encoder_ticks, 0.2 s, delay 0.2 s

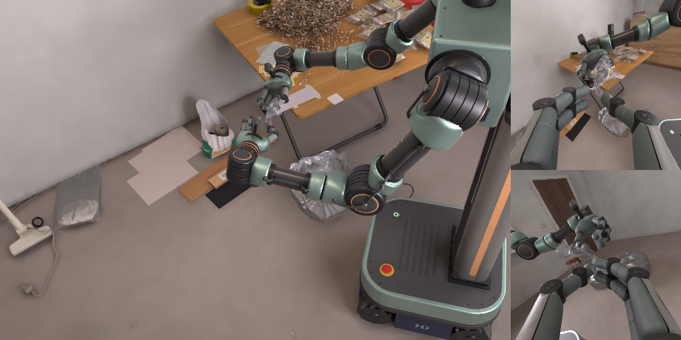R joints 32 3 47 90 -95 9, 558 -33 769, -5 100 -3, 94 4 -35, 0, tips 0 -9 145, 12 4 144, -12 4 144. L joints 22 5 77 77 -90 -2, 553 54 790, 6 -95 -30, -98 -1 -19, 16, tips 0 16 146, 12 -17 147, -12 -18 147. Torso joints 575. Camera 146 1086 1853, 27 -61 -75, -95 -29 -10
2409,2082,2585,3072,972,2151,0,0,-9,145,12,4,144,-12,4,144,2304,2108,2921,2927,1020,2026,16,0,16,146,12,-17,147,-12,-18,147,575

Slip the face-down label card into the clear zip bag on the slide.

2410,2082,2583,3072,973,2150,0,0,-8,145,12,2,143,-12,3,143,2131,2106,3046,3051,1228,1667,17,0,16,146,12,-18,147,-12,-18,147,575
